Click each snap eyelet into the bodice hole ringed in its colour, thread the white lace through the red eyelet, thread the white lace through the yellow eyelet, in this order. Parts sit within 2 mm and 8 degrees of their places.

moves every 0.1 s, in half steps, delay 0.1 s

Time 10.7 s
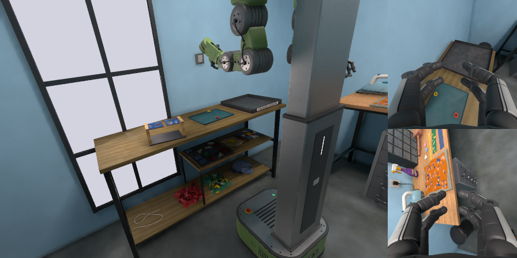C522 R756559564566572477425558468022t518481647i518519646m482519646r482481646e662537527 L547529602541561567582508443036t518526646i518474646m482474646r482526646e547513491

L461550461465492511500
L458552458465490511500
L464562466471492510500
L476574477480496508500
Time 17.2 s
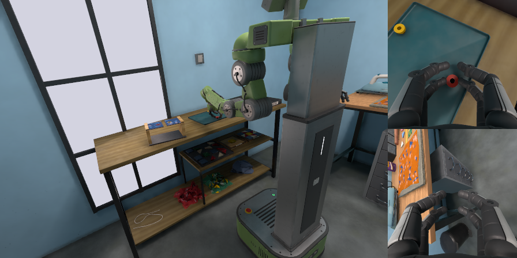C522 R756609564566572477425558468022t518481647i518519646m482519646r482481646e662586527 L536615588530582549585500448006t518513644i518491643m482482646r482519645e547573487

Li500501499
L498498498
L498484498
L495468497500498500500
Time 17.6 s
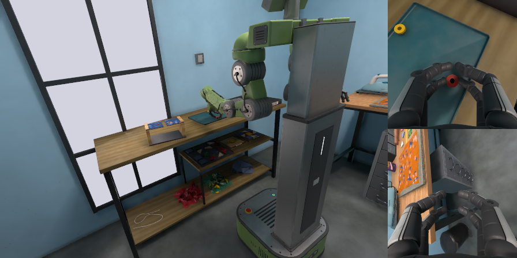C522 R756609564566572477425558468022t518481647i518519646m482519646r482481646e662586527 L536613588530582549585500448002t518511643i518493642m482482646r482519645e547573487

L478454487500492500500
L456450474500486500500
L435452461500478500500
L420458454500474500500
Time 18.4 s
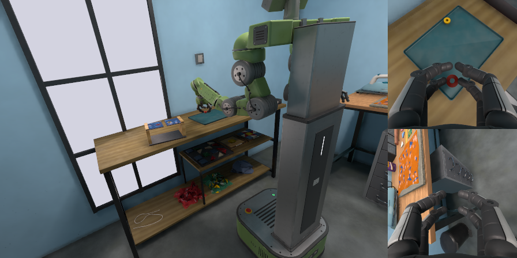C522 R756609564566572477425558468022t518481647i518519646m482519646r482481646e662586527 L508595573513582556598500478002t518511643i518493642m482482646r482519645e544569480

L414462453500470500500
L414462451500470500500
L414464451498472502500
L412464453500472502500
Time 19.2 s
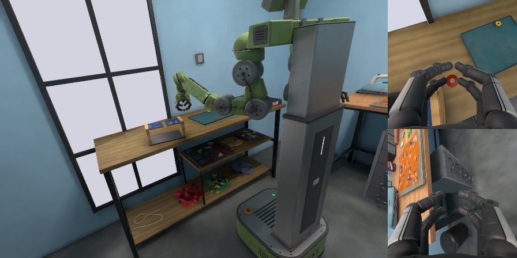C522 R756609564566572477425558468022t518481647i518519646m482519646r482481646e662586527 L468582553491582557599500517002t518511643i518493642m482482646r482519645e532564479

L409494448500488502500
L407500447500490502500
L407504447
L410508450
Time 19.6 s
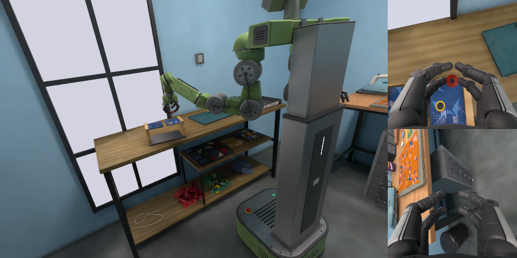C522 R756609564566572477425558468022t518481647i518519646m482519646r482481646e662586527 L451581543487582556597500523002t518511643i518493642m482482646r482519645e524562479

L418510454
L429508460
L447506470
L467504481
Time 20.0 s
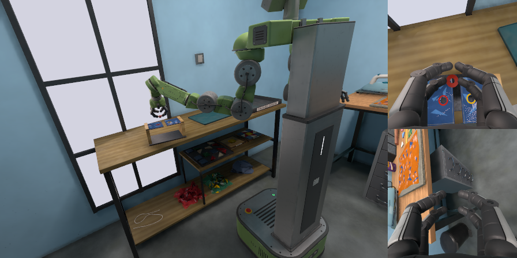C522 R756609564566572477425558468022t518481647i518519646m482519646r482481646e662586527 L432584533487582556597500523002t518511643i518493642m482482646r482519645e510557477

L486502491
hold
hold
hold
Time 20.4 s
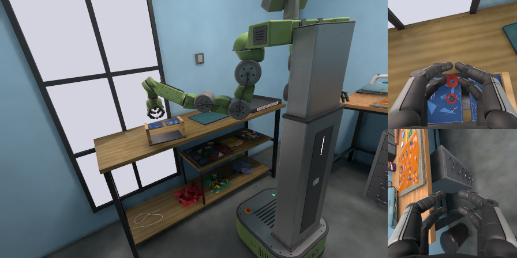C522 R756609564566572477425558468022t518481647i518519646m482519646r482481646e662586527 L430584532486582556597500524002t518511643i518493642m482482646r482519645e509557477

hold
L503502486
L505506475
L509510465
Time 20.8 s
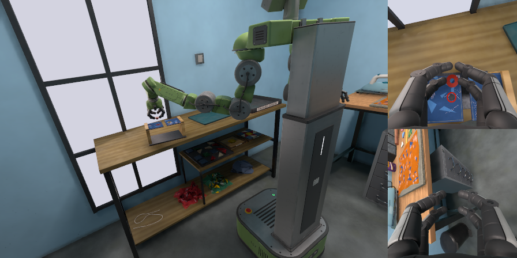C522 R756609564566572477425558468022t518481647i518519646m482519646r482481646e662586527 L431585530486582556597501524002t518511643i518493642m482482646r482519645e510558475

L510512461
L510514461
L509514469
L504514480
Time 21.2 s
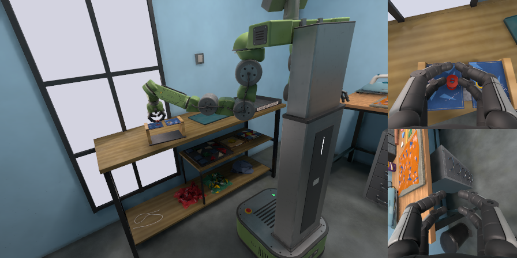C522 R756609564566572477425558468022t518481647i518519646m482519646r482481646e662586527 L433587523486582556597501524002t518511643i518493642m482482646r482519645e512560473

L502514490
L501512496
L502512498
hold
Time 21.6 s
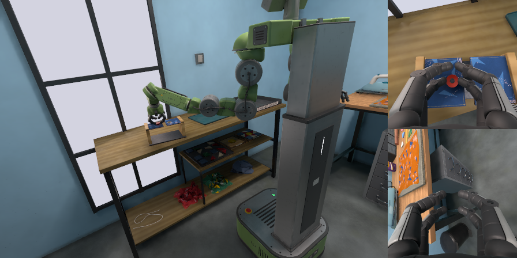C522 R756609564566572477425558468022t518481647i518519646m482519646r482481646e662586527 L433590521486582556597501524002t518511643i518493642m482482646r482519645e514562471

hold
L500506498
hold
Lt500501501i500499501
L500504498t500504501i500495502m500507498r500493498
L500502498t500509503i500488504m500499500r500501501
Lt500512503i500484504m500494501r500506501
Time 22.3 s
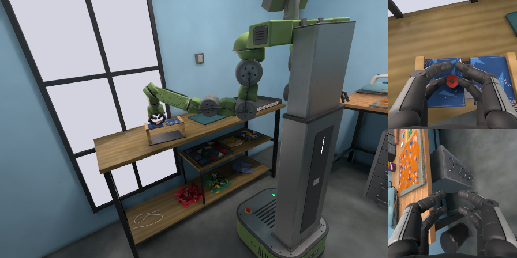C522 R756609564566572477425558468022t518481647i518519646m482519646r482481646e662586527 L433590521486582556597501524008t518514644i518490643m482481646r482519645e514562471

Li500487503m500494501r500507501
Lm500494501r500507501
L502502498m500494501r500506501
Lr500506501
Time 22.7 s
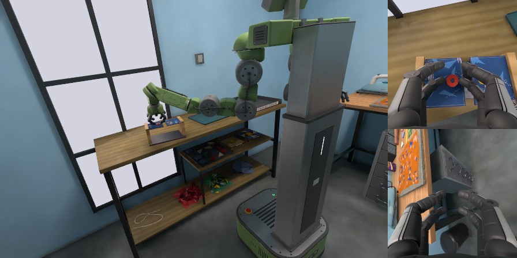C522 R756609564566572477425558468022t518481647i518519646m482519646r482481646e662586527 L433590521486582556597501524032t518524647i518476647m482477646r482523646e514561471

Lm500496501
hold
hold
L500496498
L500490498r500502502
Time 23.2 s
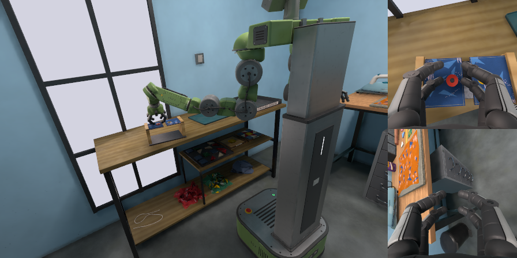C522 R756609564566572477425558468022t518481647i518519646m482519646r482481646e662586527 L433590521486582556597501524033t518525647i518475647m482473647r482527647e514561471

L500486500m500499500r500499501
L500488498m500502500r500497500
L502492498r500497499
hold
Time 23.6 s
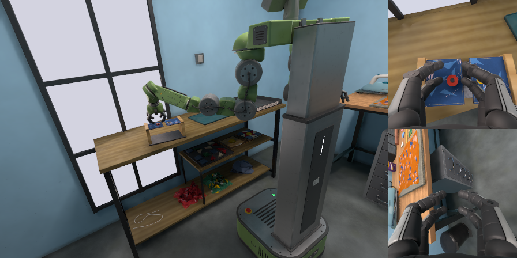C522 R756609564566572477425558468022t518481647i518519646m482519646r482481646e662586527 L433588521486582556597501524033t518525647i518475647m482474647r482526647e513560471

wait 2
L500498498t500494500i500506500m500506500r500495500
L500498498
Lt500494500i500506500m500506500r500495500
Lt500494500i500506500m500506500r500495500
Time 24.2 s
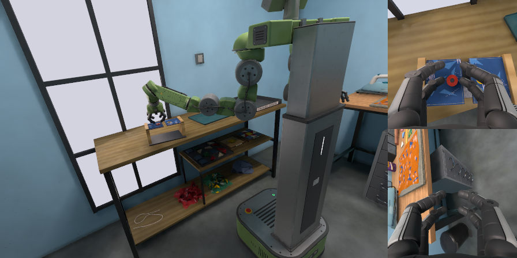C522 R756609564566572477425558468022t518481647i518519646m482519646r482481646e662586527 L433588521486582556597501524025t518520647i518479647m482478647r482522647e513560471

Lt500494500i500506500m500506500r500495500
Lt500494500i500506500m500506500r500495500
Lt500494500i500506500m500507500r500495500
Lt500494500i500506500m500507500r500495500
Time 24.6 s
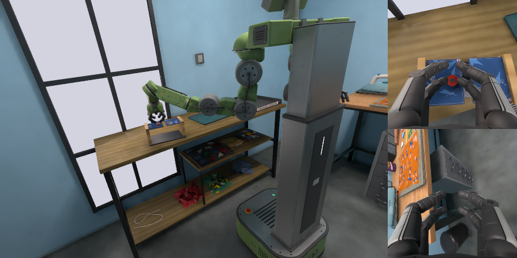C522 R756609564566572477425558468022t518481647i518519646m482519646r482481646e662586527 L433588521486582556597501524009t518512647i518487647m482486647r482516647e513560471

Lt500494500i500506500m500507500r500495500
Lt500495500i500506500m500507500r500494500
Lm500505500r500494500
Li500504499m500503499r500494499
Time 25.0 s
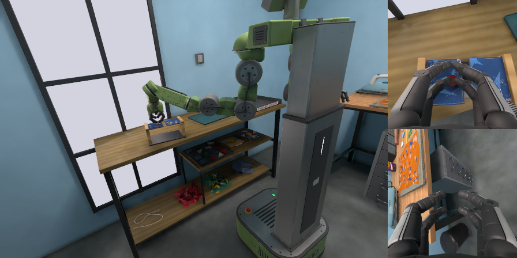C522 R756609564566572477425558468022t518481647i518519646m482519646r482481646e662586527 L433588521486582556597501524000t518506647i518492648m482494648r482510647e513560471

Lt500497499i500505498m500504498r500497499
L500500498t500496498i500507497m500505497r500496498
L502502498
Lt500495498i500507497m500505498r500496498
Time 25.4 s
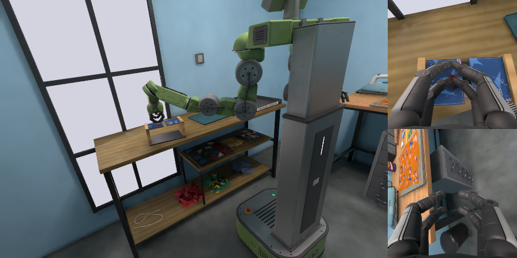C522 R756609564566572477425558468022t518481647i518519646m482519646r482481646e662586527 L433588521486582556597501524000t518506647i518493648m482495647r482508647e513560471

L500500500t500495498i500508497m500506498r500495498
L500502500
Lt500496498i500507497
L502502498i500506497m500505498r500496498
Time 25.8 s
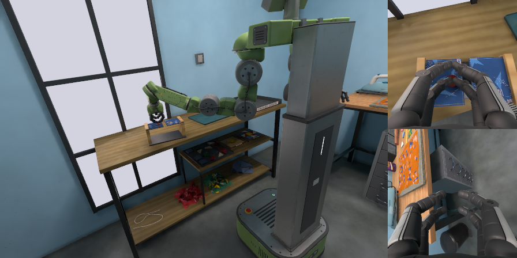C522 R756609564566572477425558468022t518481647i518519646m482519646r482481646e662586527 L433589522486582556597500524000t518505647i518493648m482495647r482508647e513561471

L502506498
L501512496m500505497
L499520496
L499528494
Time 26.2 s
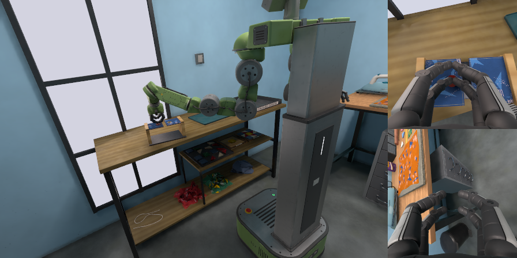C522 R756609564566572477425558468022t518481647i518519646m482519646r482481646e662586527 L433589522485581556597501523000t518505647i518493647m482495646r482508645e514561471

L498534491t500497498
L496542491
L496548491
L496554489m500504498r500497500
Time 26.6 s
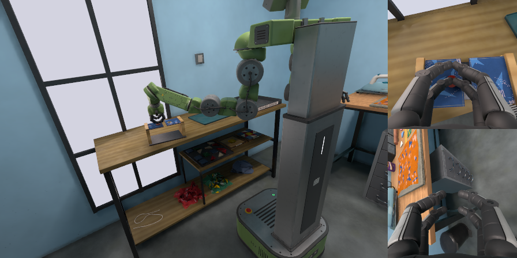C522 R757610564565572477425558468022t518481647i518519646m482519646r482481646e662586527 L433590522485581557597502523000t518506647i518493647m482496646r482507644e514562471

L494556489
hold
Lt500497498i500505497m500503499r500498501
L497556487
hold
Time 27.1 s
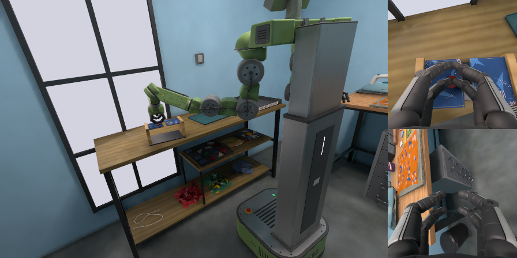C522 R757610564565572477425558468022t518481647i518519646m482519646r482481646e662586526 L433590522484581557597502524000t518506646i518494646m482496645r482508643e513562471

Li500505498
L496544489t500499499i500502499m500499500r500500502
L498524491t500509500i500493500m500490502r500508503
L499506494t500518501i500482501m500479503r500517504
L499494494t500519501i500480501m500476503r500520504
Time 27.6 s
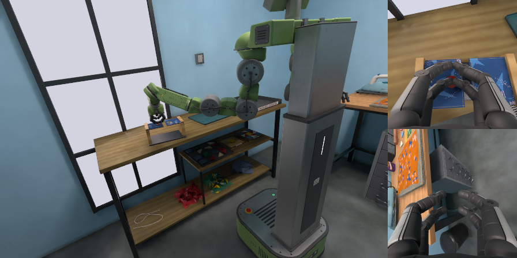C522 R756609564565572477425558468022t518481647i518519646m482519646r482481646e662586526 L433590522485581556597501524000t518508646i518493646m482495644r482508643e513562471

L503488495t500512500m500475503r500521503
L504488499500500500500i500494500r500514502
L502490498t500501500m500497500r500503501
Lm500502500r500498500
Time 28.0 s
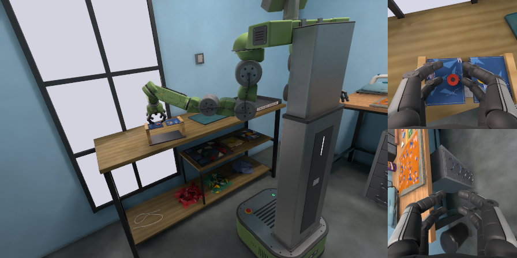C522 R756609564566572477425558468022t518481647i518519646m482519646r482481646e662586527 L433588521486582555597500524037t518527646i518474647m482470647r482530647e513560471

Lt500499500
L500500498m500503500
Li500501500r500498500
L502490500t500501500i500499500m500499500r500500499
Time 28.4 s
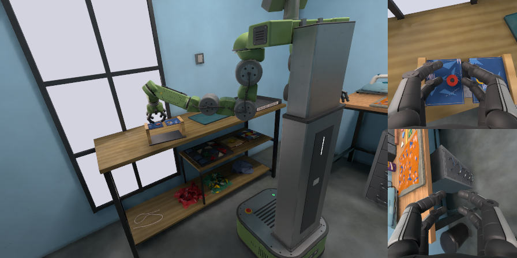C522 R756609564566572477425558468022t518481647i518519646m482519646r482481646e662586527 L433588521486582555597500524036t518526647i518474647m482473647r482527647e513560471

L503474503m500499500r500499500
L517464518i500499500r500501500
Re500498500 L536466540500498500500r500500501e517506516
L554478563500496500500
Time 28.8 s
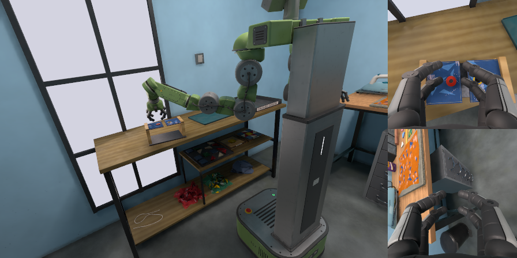C522 R756609564566572477425558468022t518481647i518519646m482519646r482481646e662586527 L434583523486582555597500524038t518527647i518473647m482473647r482527647e514558472

L565488579
L570496586500498500500
L572500585500496500500
L570500584502496498500
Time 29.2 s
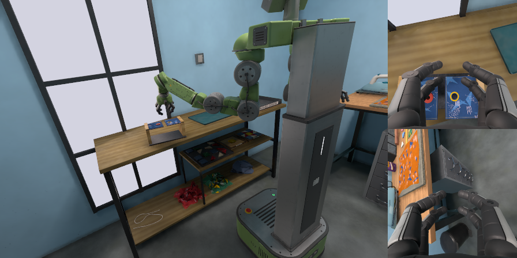C522 R756609564566572477425558468022t518481647i518519646m482519646r482481646e662586527 L449580542484582554596501527038t518527647i518473647m482473647r482527647e524561479

L570500584502496498500
L570500584
L570500584500498500500
L568502584500498500500
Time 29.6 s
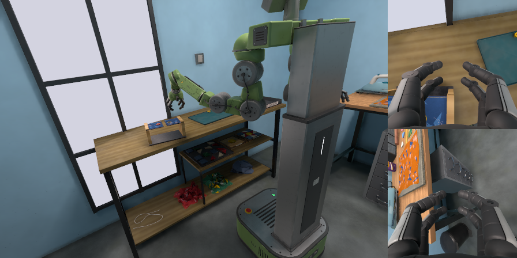C522 R756609564566572477425558468022t518481647i518519646m482519646r482481646e662586527 L464580561483582554596500529038t518527647i518473647m482473647r482527647e531562485

L569506586502498500500
L570510584502498500500
L568514584
L566518582502498498500
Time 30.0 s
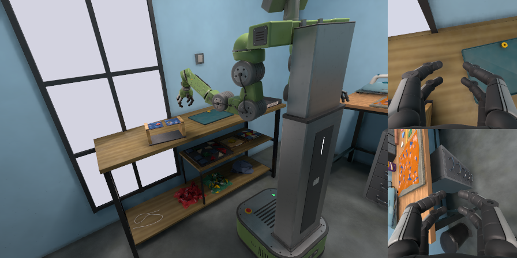C522 R756609564566572477425558468022t518481647i518519646m482519646r482481646e662586527 L479582580481582554595501531038t518527647i518473647m482473647r482527647e535563492

L566524582
L566528582
L567532580500500500500
L565534579
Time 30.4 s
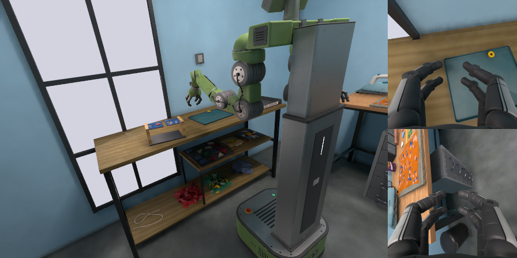C522 R756609564566572477425558468022t518481647i518519646m482519646r482481646e662586527 L492587596482582554595500532038t518527647i518473647m482473647r482527647e538563499

L565534579
L565536579
L565536579
L560534574
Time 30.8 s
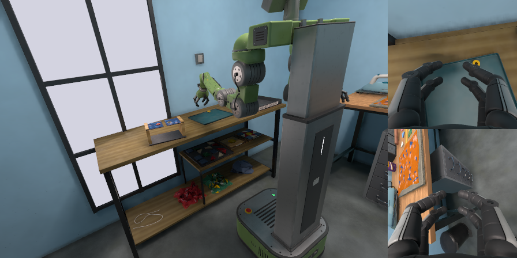C522 R756609564566572477425558468022t518481647i518519646m482519646r482481646e662586527 L507595614481583553595500532038t518527647i518473647m482473647r482527647e542562510

L555532569
L546526555
L531516537
L516508520
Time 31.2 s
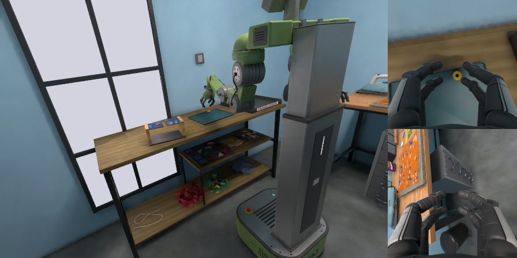C522 R756609564566572477425558468022t518481647i518519646m482519646r482481646e662586527 L519602630481583553595501532038t518527647i518473647m482473647r482527647e546560521

L505502505
hold
hold
L498500498
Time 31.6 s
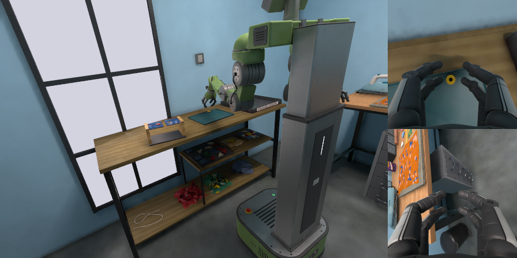C522 R756609564566572477425558468022t518481647i518519646m482519646r482481646e662586527 L521603633481582554595500532038t518527647i518473647m482473647r482527647e547559523

L498502498
L497516497
L495532497
L495542497
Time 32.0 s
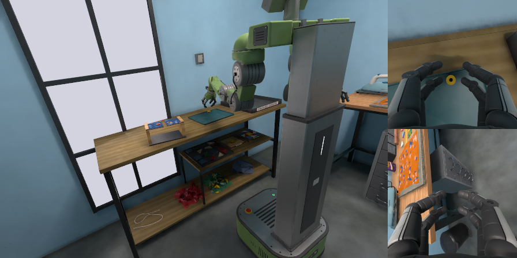C522 R756609564566572477425558468022t518481647i518519646m482519646r482481646e662586527 L521606633481582554595500532038t518527647i518473647m482473647r482527647e547561523

L497542497
L498538498
L498528498
L498514498
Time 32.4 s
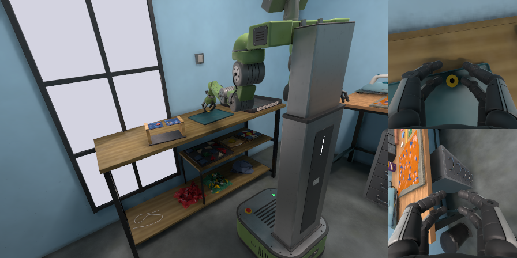C522 R756609564566572477425558468022t518481647i518519646m482519646r482481646e662586527 L521615633482582554595500532038t518527647i518473647m482473647r482526647e547563523

L499510496r500501500
Lm500501500
hold
Lt500497500i500504499m500503500r500497500
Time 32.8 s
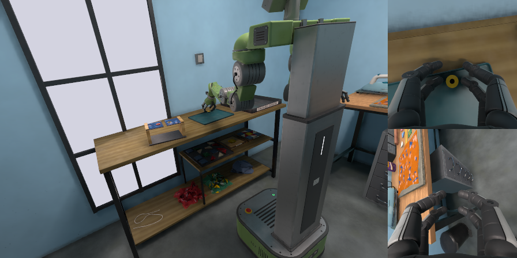C522 R756609564566572477425558468022t518481647i518519646m482519646r482481646e662586527 L520615633481582554595500532038t518527647i518473647m482473647r482527647e546563523

L499504496t500492500i500506499m500508500r500491500
L499498496m500510500r500490500
Lt500495500i500505500m500505500r500495500
Lt500496500i500504500m500504500r500496500
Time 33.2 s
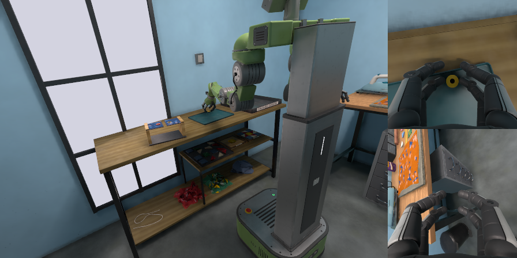C522 R756609564566572477425558468022t518481647i518519646m482519646r482481646e662586527 L520615633482582554595500532026t518520647i518478646m482480647r482520647e546563523

L500498498i500504500m500500499r500500499
Lt500498499i500502499m500504498r500496498
Lt500496498i500506498m500510497r500491497
Lt500493497i500510496m500514496r500486496
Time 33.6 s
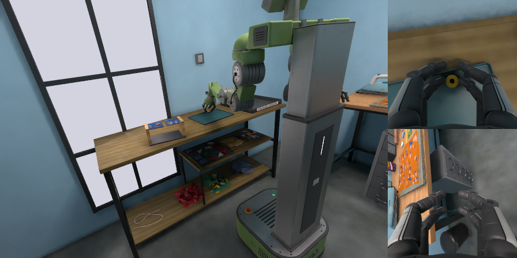C522 R756609564566572477425558468022t518481647i518519646m482519646r482481646e662586527 L520615633481582554595500532018t518516646i518482646m482480646r482520646e547563523

Li500510497m500514496r500486496
Li500506498
L499496496r500486495
Lt500506503i500492504m500502500r500497500
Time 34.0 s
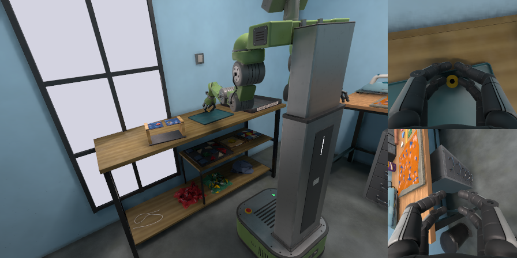C522 R756609564566572477425558468022t518481647i518519646m482519646r482481646e662586527 L520615633481582554595500532002t518510644i518492643m482482646r482519646e547563523

hold
Lm500503500r500496500
Lm500504500
Lt500501500m500505499r500494499
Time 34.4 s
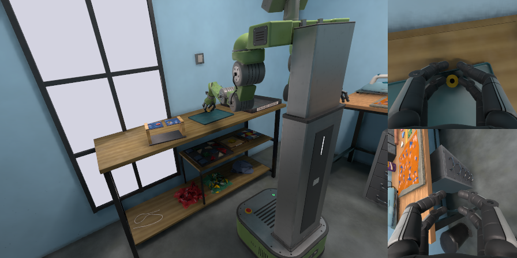C522 R756609564566572477425558468022t518481647i518519646m482519646r482481646e662586527 L520614633481582554595500532015t518516646i518484646m482480647r482520647e547563523

Lm500506499
Lr500494498
L499490496m500507498r500493498
L499474496
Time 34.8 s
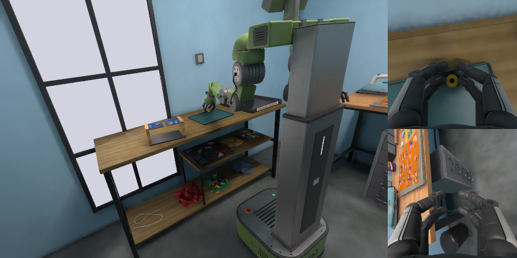C522 R756609564566572477425558468022t518481647i518519646m482519646r482481646e662586527 L520614633481582554595500532016t518516646i518484647m482481648r482519648e547563523

L491460486m500508498r500493498
L477450466m500508497r500492497
L461450445500502500500m500509497
L446456427500504500500r500491497
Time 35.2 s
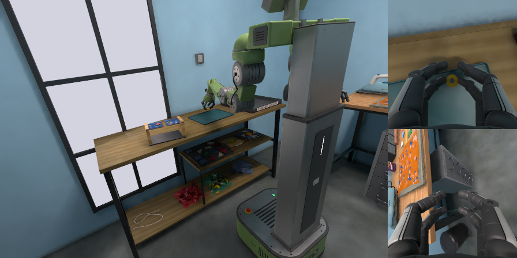C522 R756609564566572477425558468022t518481647i518519646m482519646r482481646e662586527 L517605628481582554595500532016t518517646i518484647m482481647r482519647e545562517

L440462418500504500500m500509497
L438464415m500510497r500490497
L438464415500502500500
L438464417498504500500m500510496r500489496
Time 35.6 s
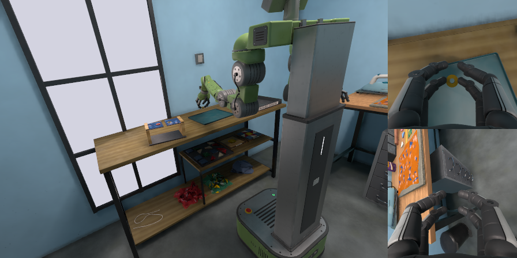C522 R756609564566572477425558468022t518481647i518519646m482519646r482481646e662586527 L506598613482582555595500530016t518517646i518484647m482481647r482519647e542564507

L438464415498504500500m500511496
Re500498500 L438466415r500488496e482508461
Re500496500 L438466415500502500500m500511496e478514467
L436466415498504500500m500512496r500488496
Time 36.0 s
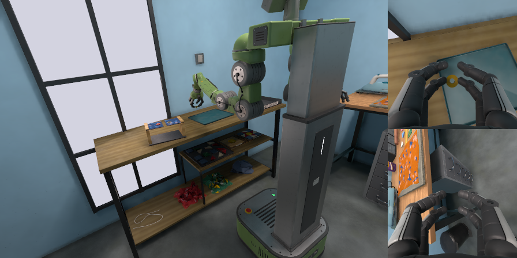C522 R756609564566572477425558468022t518481647i518519646m482519646r482481646e662586527 L493590595484582555596500528016t518517646i518484647m482481647r482519647e539565497

L436466415r500487496
L437472413500502500500
L435478412500502500500m500513495r500487495
L435484412r500486495
